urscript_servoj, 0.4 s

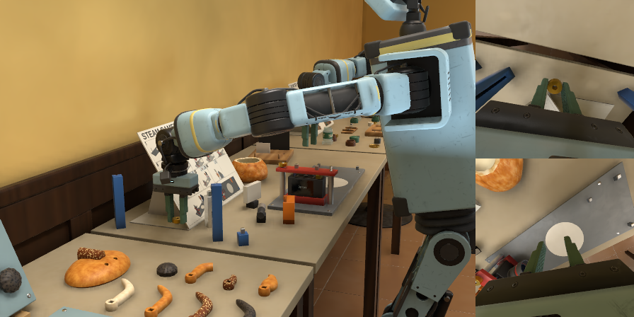R joints 110 56 -105 120 89 -80 85, 393 -249 1000, 1 1 -100, -35 -94 -1, 37. L joints 96 42 -103 62 94 -72 109, 571 384 903, 0 0 -100, 100 0 0, 27. Torso joints 498. Base. Camera -127 1586 1376, 39 -89 -22, -92 -39 -2
servoj([1.9124, 0.9701, -1.8278, 2.0990, 1.5498, -1.3947, 1.4754]) # right
rq_move(169) # right
servoj([1.6697, 0.7368, -1.7977, 1.0789, 1.6415, -1.2593, 1.9099]) # left
rq_move(193) # left
set_torso([0.498])
set_base([0.000, 0.000, 0.0000])

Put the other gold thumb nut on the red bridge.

servoj([1.9104, 0.9695, -1.8288, 2.0978, 1.5493, -1.3938, 1.4749]) # right
servoj([1.8277, 0.8265, -1.7920, 1.3439, 1.6498, -1.3930, 1.9589]) # left
rq_move(254) # left
set_base([0.000, 0.000, 0.0001])
